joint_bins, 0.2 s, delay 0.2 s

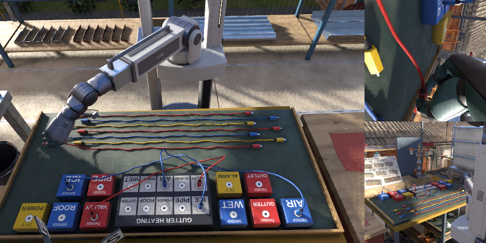R joints 43 91 69 -11 -33 -54, 555 -524 70, -5 -79 -61, 100 -4 -3, 0, tips 14 39 121, 16 63 122, 7 33 71, -8 28 63, -17 31 55. Torso joints 575. Base. Camera 1139 -64 849, -64 4 -77, 6 100 0

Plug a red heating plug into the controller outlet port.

124 149 146 147 90 128 0 129 130 127 128 127 127 128 128 128 128 128 128 128 128 129 128 128 128 128
